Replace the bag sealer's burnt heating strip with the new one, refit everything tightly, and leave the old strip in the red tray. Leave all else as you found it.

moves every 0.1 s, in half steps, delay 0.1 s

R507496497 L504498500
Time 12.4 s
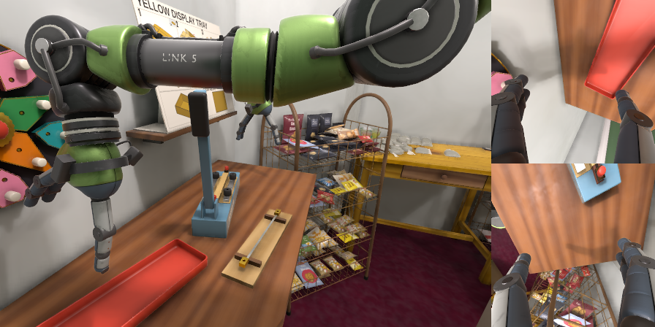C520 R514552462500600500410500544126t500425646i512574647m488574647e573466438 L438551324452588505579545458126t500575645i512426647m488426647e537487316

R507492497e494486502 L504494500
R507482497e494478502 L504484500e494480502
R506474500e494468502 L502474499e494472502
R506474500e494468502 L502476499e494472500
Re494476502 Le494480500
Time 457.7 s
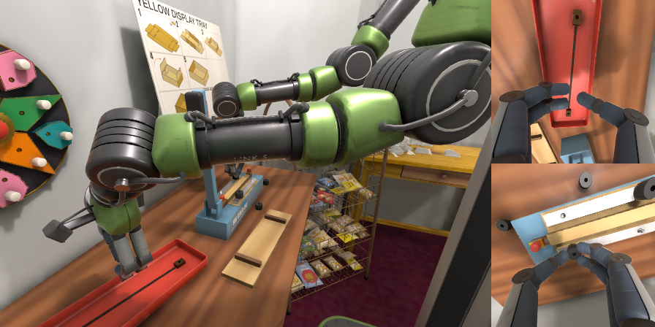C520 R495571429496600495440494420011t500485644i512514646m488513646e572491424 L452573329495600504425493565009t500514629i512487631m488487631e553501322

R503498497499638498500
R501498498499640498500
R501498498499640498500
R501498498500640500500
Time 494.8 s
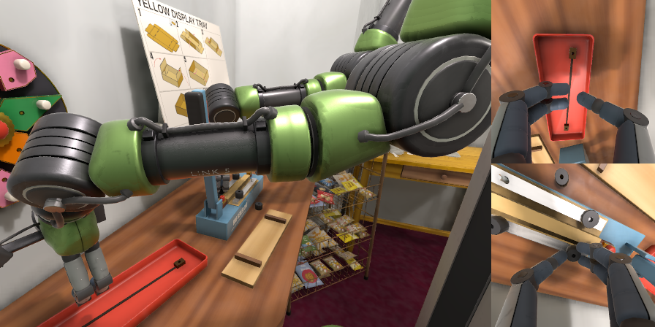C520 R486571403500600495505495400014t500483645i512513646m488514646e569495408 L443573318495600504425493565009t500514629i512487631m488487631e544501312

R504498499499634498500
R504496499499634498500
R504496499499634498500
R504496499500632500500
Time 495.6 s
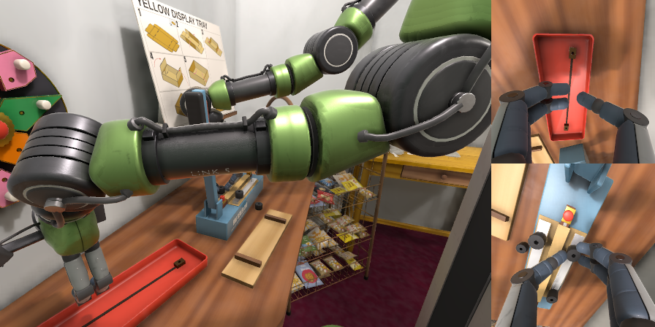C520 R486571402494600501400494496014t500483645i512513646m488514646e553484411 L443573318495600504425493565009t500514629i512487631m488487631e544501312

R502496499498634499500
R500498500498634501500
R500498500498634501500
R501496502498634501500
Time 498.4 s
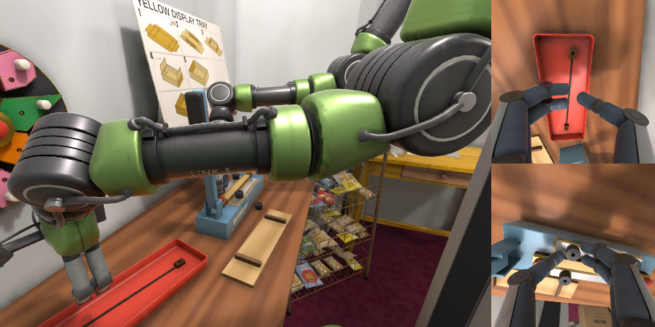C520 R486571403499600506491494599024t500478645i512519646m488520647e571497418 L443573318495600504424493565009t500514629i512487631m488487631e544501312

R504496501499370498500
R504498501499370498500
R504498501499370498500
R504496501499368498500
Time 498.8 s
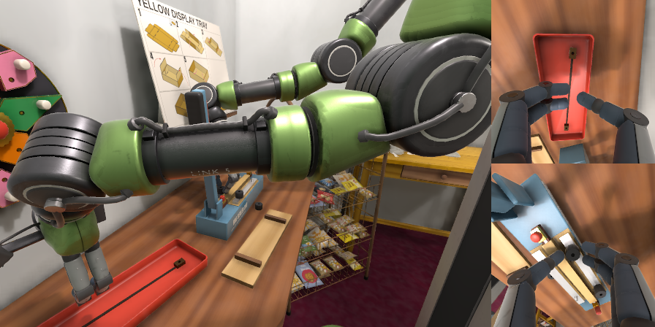C520 R486572403496600504424494565026t500478645i512521646m488521647e559489416 L443573318495600504424493565009t500514629i512487631m488487631e544501312

R504496501499368498500
R504496501500368500500
R504496501500370500500
R505498503500370500500
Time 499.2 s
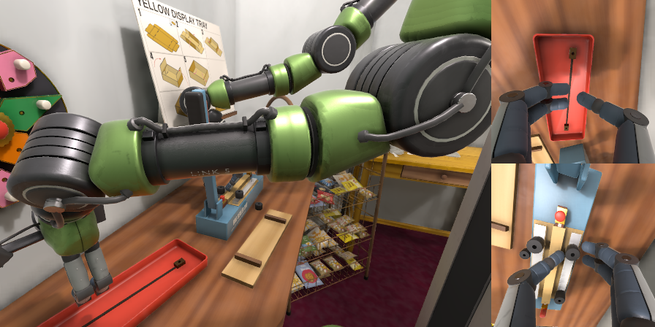C520 R486571403494600500400494492026t500478645i512521646m488521647e552483411 L443573318495600504424493565009t500514629i512487631m488487631e544501312

R505498503501370498500
R505498503501368498500
R502498501502368499500
R503498503502368499500
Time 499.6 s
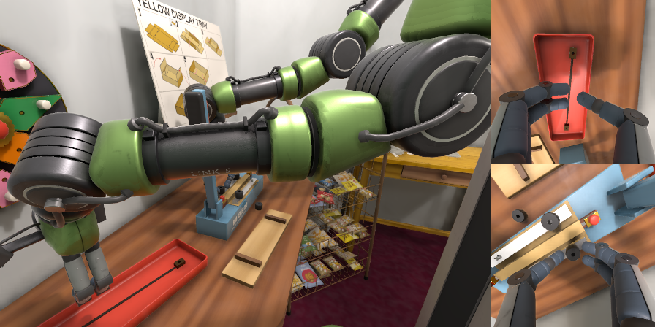C520 R486571403497600496434494425026t500478645i512521646m488521647e556486408 L443573318495600504424493565009t500514629i512487631m488487631e544501312

R503498503502370499500
R503498503500370500500
R502498501500368500500
R502498501501368502500
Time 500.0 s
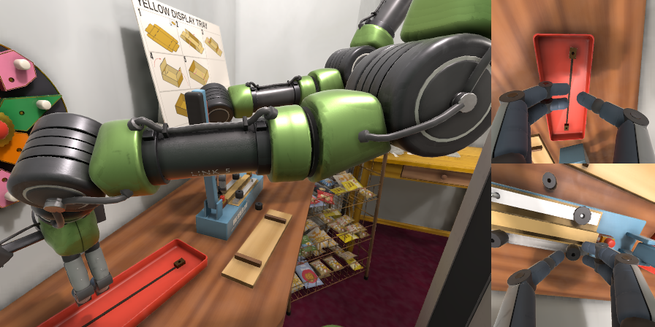C520 R485571403501600494505494400026t500478645i512521646m488521647e567494407 L443573318495600504424493565009t500514629i512487631m488487631e544501312

R502498501501368502500
R502498501501370502500
R502498501501370502500
R502498501501372502500
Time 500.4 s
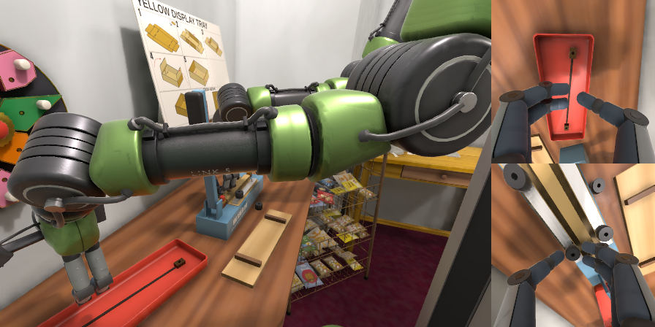C520 R486571403505600496574494433026t500478645i512521646m488521647e579500410 L443573318495600504424493565009t500514629i512487631m488487631e544501312

R501498502501378502500
R499498502501412502500
R499498502501452504500
hold
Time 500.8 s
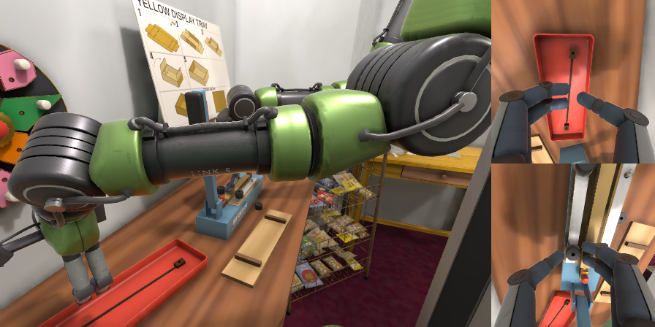C520 R485571403506600500599494490026t500478645i512521646m488521647e584502414 L443573318495600504424493565009t500514629i512487631m488487631e544501312

hold
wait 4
R504500501
R504500501499500498500
hold
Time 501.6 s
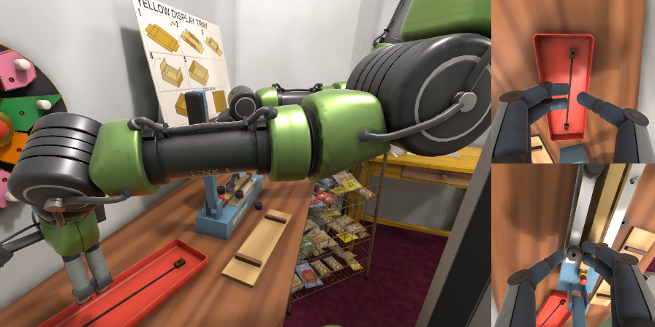C520 R485571403505600501600495494026t500478645i512521646m488521647e585503414 L443573318495600504424493565009t500514629i512487631m488487631e544501312

hold
hold
Rt500504500i500496500m500495500
R502498501
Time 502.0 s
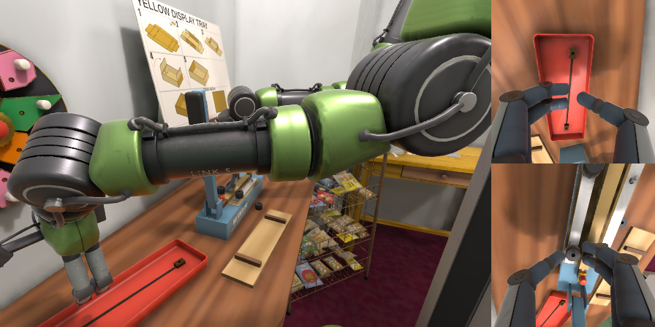C520 R485571403506600500600494494026t500478645i512521646m488521647e585503414 L443573318495600504424493565009t500514629i512487631m488487631e544501312

Rt500504500i500496500m500495500
Rt500499500i500496500m500495500
R502498501t500499500i500496500
Rt500501500i500501500m500499500
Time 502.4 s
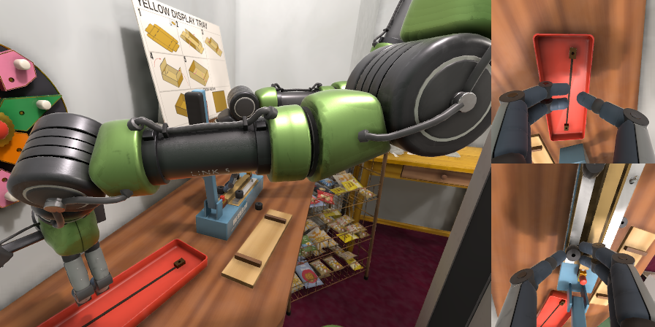C520 R485571403506600500600494494018t500480645i512516646m488516647e585503414 L443573318495600504424493565009t500514629i512487631m488487631e544501312

Rt500505499i500499500m500497499
Rt500506498i500499499m500497498
R501498502498510501500
R502498501498534501500i500498499m500496498
R503498503500564500500t500505499i500498500m500495499
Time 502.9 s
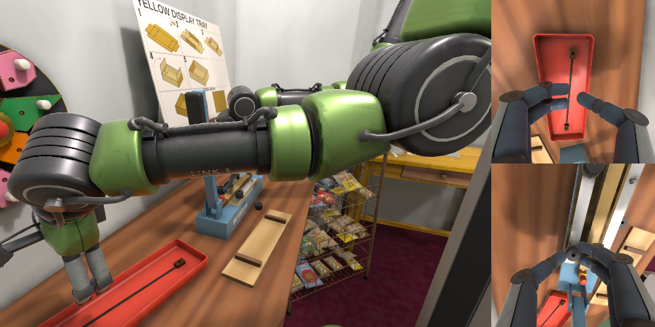C520 R485571403506600500600494493016t500482645i512515646m488515646e585502414 L443573318495600504424493565009t500514629i512487631m488487631e544501312

R505498503500596500500t500506498i500497499m500493498
R505498503502618501500t500507498i500496499
R503498503502632501500
R503498503502636501500t500508497m500493498
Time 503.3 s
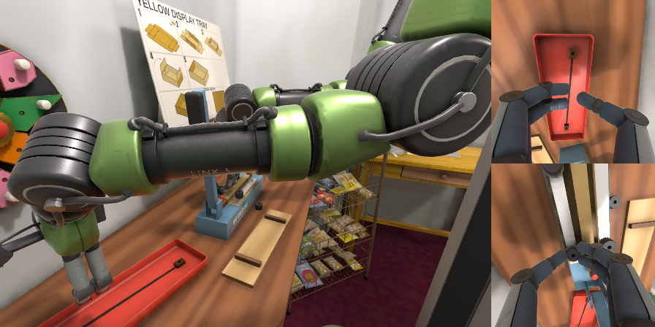C520 R486571403505600497585494448015t500482645i512514646m488514646e582501412 L443573318495600504424493565009t500514629i512487631m488487631e544501312

R503498503501636502500t500509497i500496499
R502498501501636502500t500510496i500495498m500491497
R504498501502636499500t500510497
R504498501502636499500
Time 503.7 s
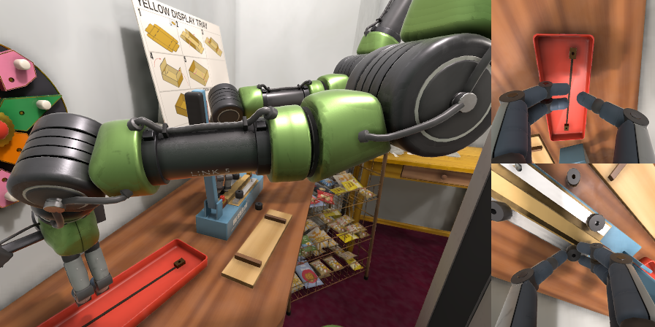C520 R486572403501600494521494403014t500483645i512514646m488515647e572497408 L443573318495600504424493565009t500514629i512487631m488487631e544501312

R504498501502634499500
R504498501500634500500
R504496501500634500500
R502498501500636500500
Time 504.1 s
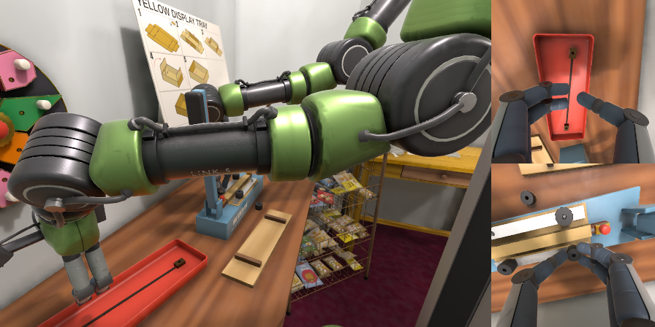C520 R486572403496600496445495417014t500483645i512514645m488514647e560489407 L443573318495600504425493565009t500514629i512487631m488487631e544501312

R502498501499636498500
R502498501498636499500
R502498501498636501500
R502498501498636501500
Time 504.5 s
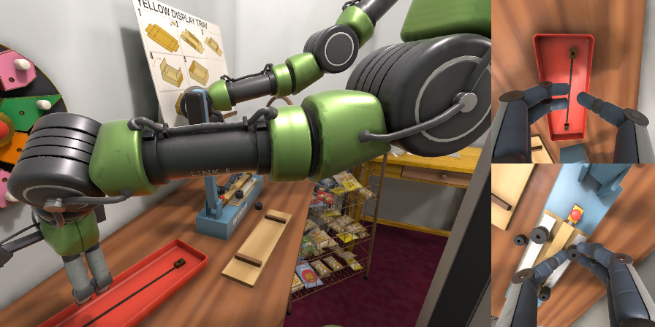C520 R486572403495600500402495481014t500483645i512514645m488514647e552483410 L443573318495600504424493565009t500514629i512487631m488487631e544501312

R502498499498636501500
R502498501498636501500
R501498502499636502500
R501498502499636502500
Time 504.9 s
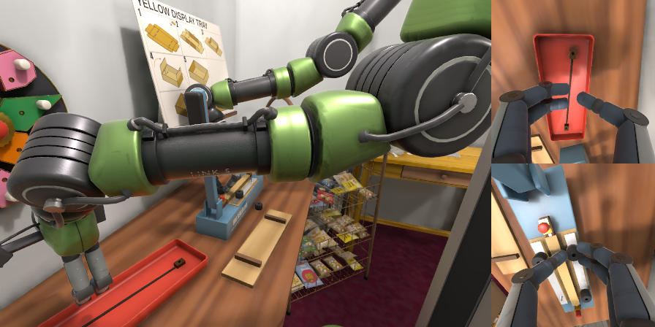C520 R486572402496600504418494557014t500483645i512514645m488514647e556487415 L443573318495600504424493565009t500514629i512487631m488487631e544501312

R501498502499636502500
R501498502499638502500
R501498502499638502500
R501498502499638504500
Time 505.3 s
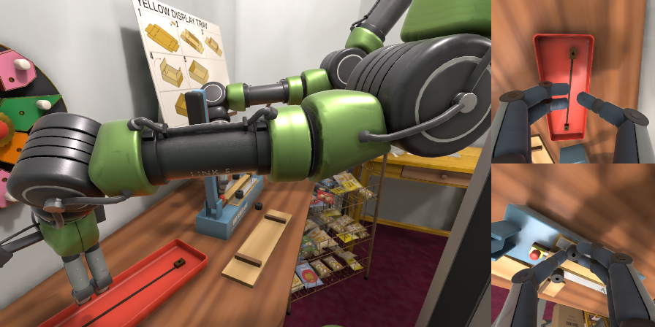C520 R486572402500600506483494598014t500483645i512514645m488514647e567495417 L443573318495600504424493565009t500514629i512487631m488487631e544501312

R501498504499636504500
R503498503499636504500
R503498503501636504500
R501498502501616504500
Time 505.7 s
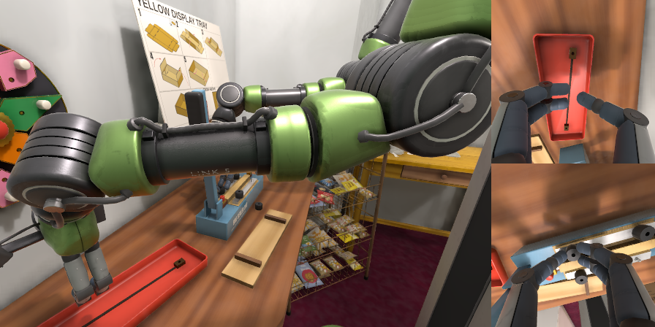C520 R485572403505600505559493580014t500483645i512514645m488514646e579500417 L443573318495600504424493565009t500514629i512487631m488487631e544501312

R501498502500574506500
hold
hold
Rt500509497i500497499m500494498
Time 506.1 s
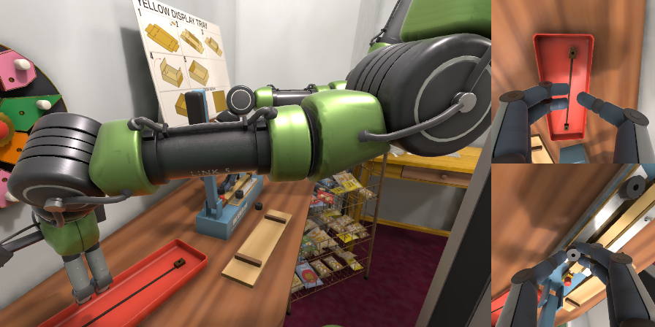C520 R485572403505600502591494540014t500483645i512513645m488514646e584502416 L443573319495600504425493565009t500514629i512487631m488487631e544501312

Rt500507498i500498500m500495498
hold
Ri500497499
R502498501500496500500t500504499i500498499m500496499
R502498501500488500500t500501500i500499500m500499500
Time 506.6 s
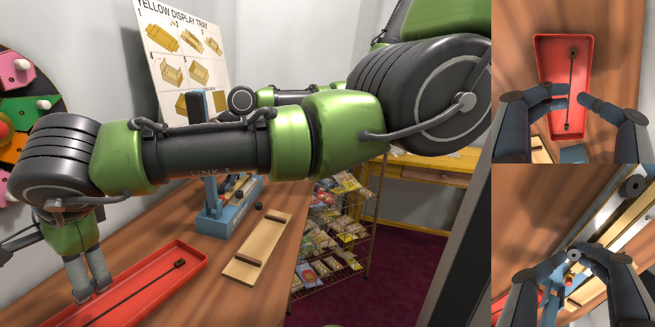C520 R485572403504600502592495540015t500483645i512514646m488515647e585502416 L443573318495600504424493565009t500514629i512487631m488487631e544501312

R504498501500470500500t500498500i500501500m500501500
R504500501500440500500t500497500i500503500m500503500
R504500501500412500500t500496500i500504500m500504500
R502498501500390500500i500504500m500504500
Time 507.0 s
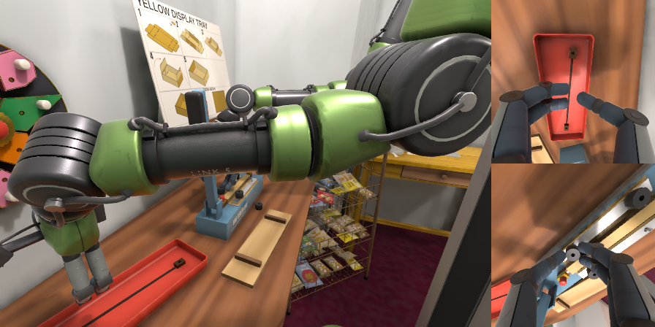C520 R486572403504600504580494559019t500480646i512516646m488516647e584502416 L443573318495600504424493565009t500514629i512487631m488487631e544501312

R502496499500376500500
R502496499498370501500m500503500
R502498499498368501500i500502500
R502498499498368499500
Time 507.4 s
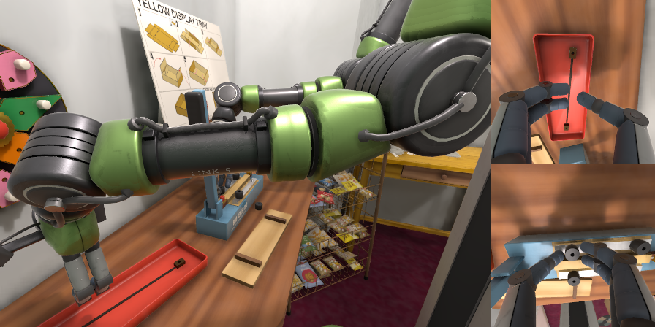C520 R486572403501600506521494597025t500478646i512519646m488520647e576499418 L443573318495600504424493565009t500514629i512487631m488487631e544501312

R502498499499370498500
R504496501499370498500
R504496501499370498500
R508498500499368498500
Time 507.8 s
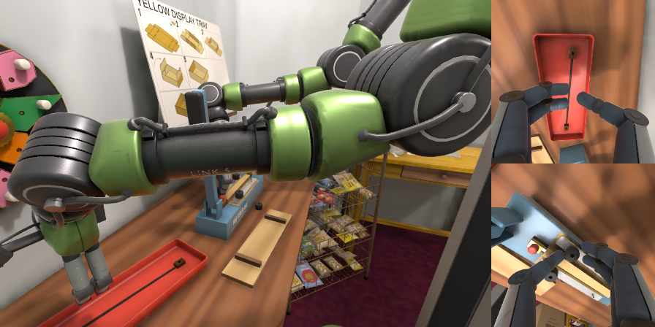C520 R485572403497600505447494585025t500478645i512521646m488521647e563492417 L443573318495600504424493565009t500514629i512487631m488487631e544501312

R506498500499368498500
R504498501499368498500t500499500
R505498503499370498500
R505498503499370498500
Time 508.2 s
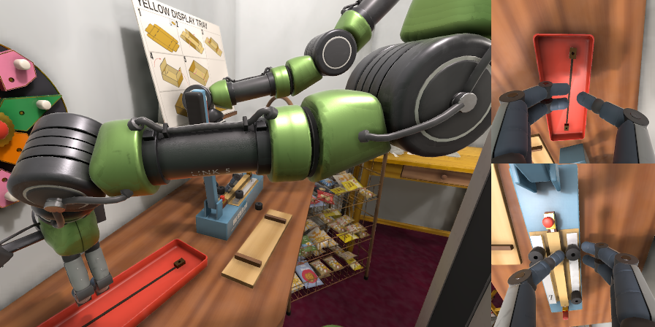C520 R486572403494600502403494523026t500478645i512521646m488521647e554485413 L443573318495600504424493565009t500514629i512487631m488487631e544501312

R505498503500370500500
R504498501500368500500
R504498501502368499500
R502498501502368499500
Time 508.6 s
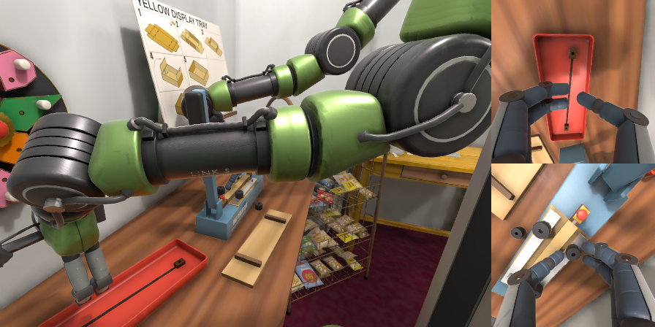C520 R486572403495600497414494449026t500478645i512521646m488521647e553484409 L443573318495600504424493565009t500514629i512487631m488487631e544501312

R503498503502368499500
R503498503502370499500
R503498503502370499500
R502498501500370500500
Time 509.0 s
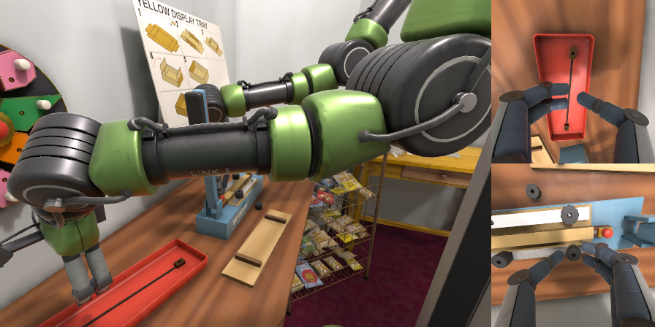C520 R486572403499600495475495403026t500478645i512521646m488521647e562491407 L443573318495600504424493565009t500514629i512487631m488487631e544501312

R502498501501368502500
R502498501501368502500
R502498501501368502500
R501498502501370502500
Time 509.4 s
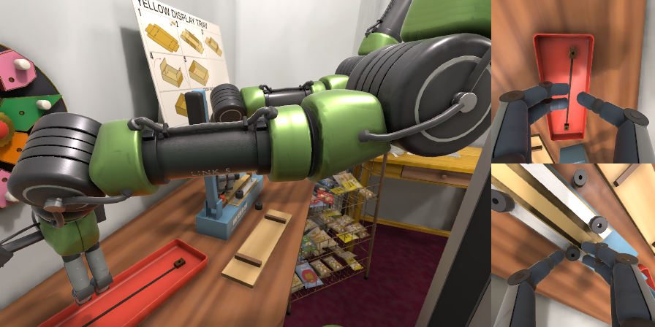C520 R486572403503600495550494414026t500478645i512521646m488521647e574498409 L443573318495600504424493565009t500514629i512487631m488487631e544501312

R501498502501370502500
R501498502501372502500
R501498502501390502500
R501498504501428502500
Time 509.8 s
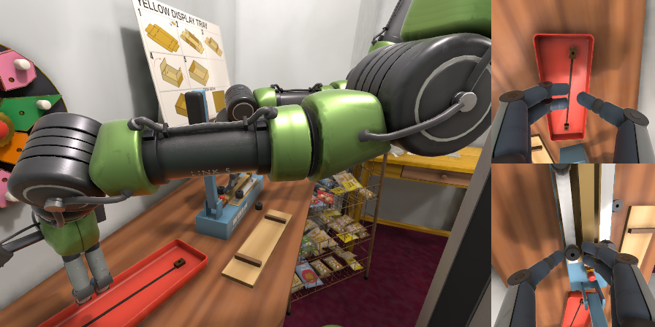C520 R486572403506600499596494472026t500478645i512521646m488521647e583502413 L443573318495600504424493565009t500514629i512487631m488487631e544501312

hold
hold
hold
hold
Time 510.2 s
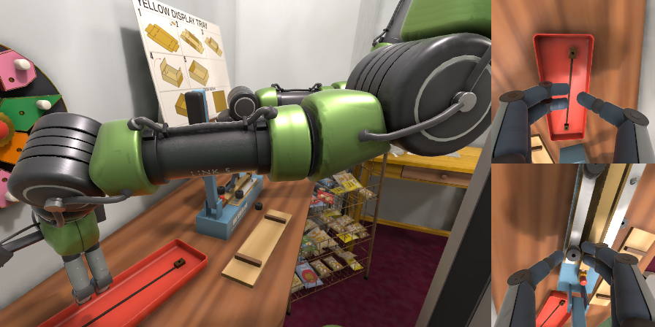C520 R485572403506600500600495494026t500478645i512521646m488521647e585503414 L443573318495600504424493565009t500514629i512487631m488487631e544501312

R502498499t500502500i500499500m500496499
R502496499500504500500t500505500i500496500m500494499
R502496501500524500500m500494500
R504498501500550500500t500505500i500496500m500495500
R505500503500586500500t500501500i500496500m500496500
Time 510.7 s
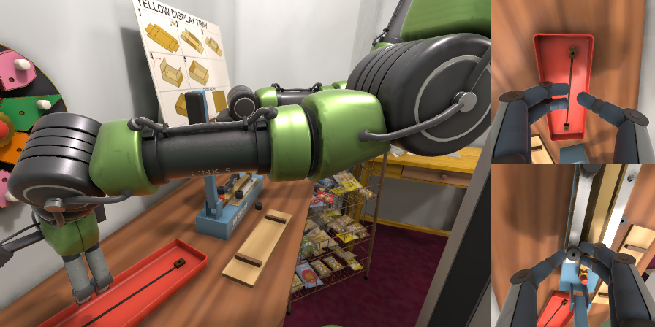C520 R485571403506600500599494487019t500481646i512518646m488516647e585502414 L443573318495600504424493565009t500514629i512487631m488487631e544501312

R505500503501612502500i500496501m500499500
R503498503501628502500t500507497i500497499m500496498
R502498501501634502500t500519492i500490496m500488495
R502498501501636502500t500528486i500483491m500480491
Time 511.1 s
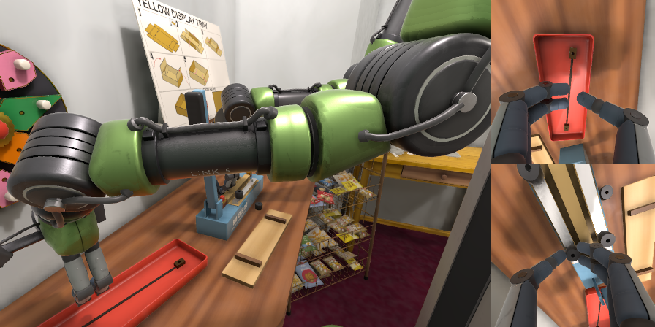C520 R486571403504600496571494430015t500482645i512514646m488515646e581501411 L443573318495600504424493565009t500514629i512487631m488487631e544501312

R502498501502636501500t500529485i500482491m500478490
R504498501502636499500t500527486
R504496499502636499500
R504496499500634500500m500477490
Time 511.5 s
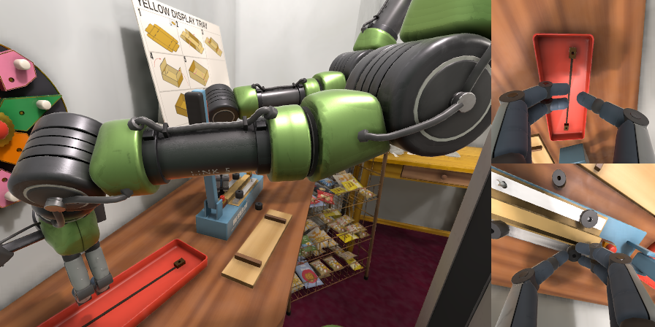C520 R486572403500600495500495400012t500485644i512512645m488514646e570496408 L443573319495600504425493565009t500514629i512487631m488487631e544501312

R502496499500634500500
R502496499500636500500
R502496499500636500500
R502496501498636501500
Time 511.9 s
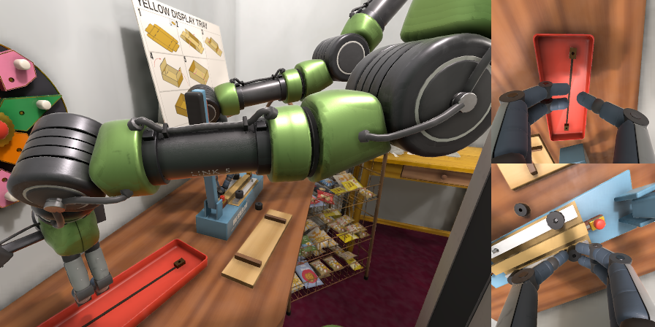C520 R486572403496600497428495430012t500484644i512512645m488514646e558488407 L443573318495600504424493565009t500514629i512487631m488487631e544501312

R502496501498636501500
R502496501498636499500
R501496502498636499500
R501498502498636501500
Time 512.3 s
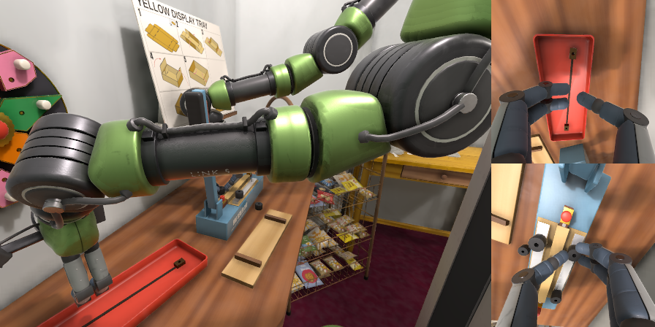C520 R486572402495600502400495502012t500485644i512512645m488514646e552484410 L443573318495600504424493565009t500514629i512487631m488487631e544501312

R501498502499638502500
R501498502497638503500
R501498502497638503500
R503498503496636501500
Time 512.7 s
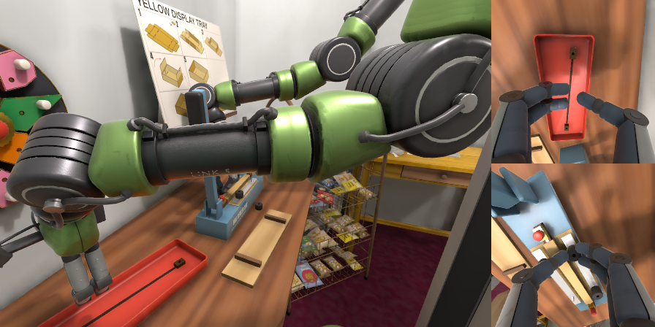C520 R486572402496600506432493573011t500485644i512512645m488514646e558488415 L443573318495600504424493565009t500514629i512487631m488487631e544501312

R503498503496638501500
R503498503497638503500
R503498503499638502500
R503498503499638502500
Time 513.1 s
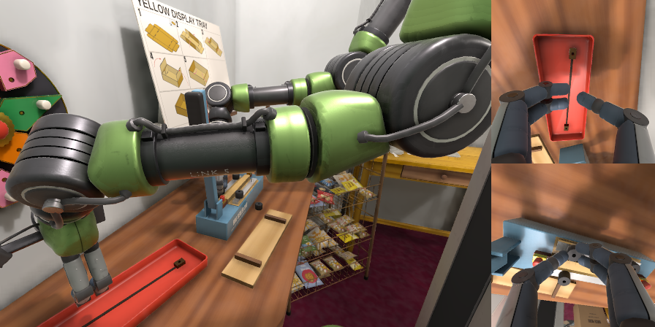C520 R485572402501600507505493600011t500484644i512512645m488514646e569496418 L442574318495600504424493565009t500514629i512487631m488487631e544501312

R503498503499636502500i500484493m500477489
R505498503499636504500
R505498503499628504500
R504498501500592506500
